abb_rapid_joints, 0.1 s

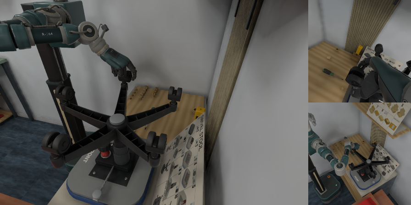R joints 70 97 -72 137 66 -54 65, 414 -275 1096, 5 27 -96, 98 -20 0, 71, tips 15 5 125, 24 92 125, 6 91 125, -10 41 60, -22 40 54. Torso joints 785. Base. Camera 592 -955 1429, -5 82 -57, 100 7 2
MoveAbsJ [70.1,97.3,-72.4,136.8,65.6,-54.0,65.2], vmax, fine, tool0;
g_MoveTo 71.0;
Set_thumb [15.3,5.2,124.6];
Set_index [24.0,91.8,125.2];
Set_middle [6.3,90.7,125.4];
Set_ring [-9.7,41.2,60.2];
Set_little [-21.6,39.9,54.4];
Set_torso [784.5];
Set_base [0.0,0.0,0.0];

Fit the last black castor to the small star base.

g_MoveTo 77.2;
Set_thumb [15.4,0.7,124.5];
Set_index [24.0,93.5,125.5];
Set_middle [6.3,92.6,125.6];
Set_ring [-9.7,39.2,64.2];
Set_little [-20.8,39.5,58.3];
Set_base [0.1,0.1,0.0];
